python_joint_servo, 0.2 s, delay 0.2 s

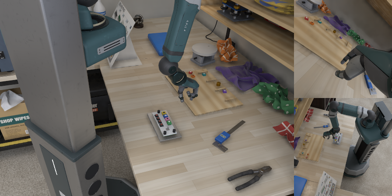R joints 29 76 117 -51 8, 427 -184 68, 6 6 -100, 81 -58 1, 16, tips 15 25 124, 15 68 125, 6 43 74. Torso joints 860. Base. Camera -430 -616 761, 64 49 -59, 62 -79 2
arm.servo_j([0.513, 1.334, 2.043, -0.896, 0.134])
arm.gripper.move(0.016)
arm.move_thumb(0.015, 0.025, 0.124)
arm.move_index(0.015, 0.068, 0.125)
arm.move_middle(0.006, 0.043, 0.074)
torso.move(0.860)
base.move(0.000, 0.000, 0.000)

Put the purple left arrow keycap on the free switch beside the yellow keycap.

arm.servo_j([0.487, 1.361, 1.702, -0.600, 0.269])
